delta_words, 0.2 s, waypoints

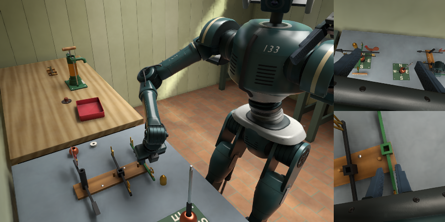R -85 693 805, -22 88 42, 89 0 46, 24. L 268 158 423, -71 63 -33, -39 4 92, 110. Base. Camera 761, 0 50 87, 100 0 0

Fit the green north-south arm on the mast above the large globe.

R left 4 down 25 away 9 tipaway 0 L right 0 B500500500
